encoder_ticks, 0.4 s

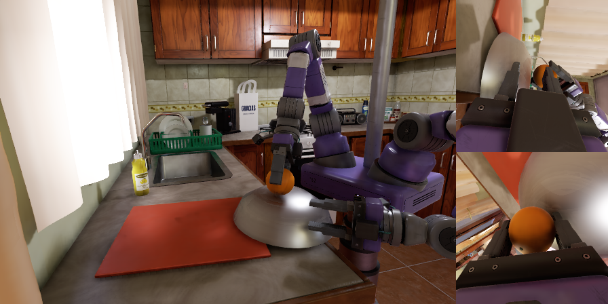R joints -40 32 -17 118 -26 5 -78, 480 52 117, 49 34 -81, -65 -47 -59, 68. L joints 66 54 41 114 65 46 -78, 480 170 82, 56 -83 -2, -9 -8 99, 42. Torso joints 248. Camera 880 495 343, -48 -85 -23, -86 50 -3
1589,2412,1852,3387,1757,2102,1161,68,2798,2664,2513,3349,2785,2569,1158,42,248

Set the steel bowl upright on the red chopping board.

1605,2410,1868,3385,1758,2114,1157,66,2949,2764,2495,3430,2743,2691,993,42,248
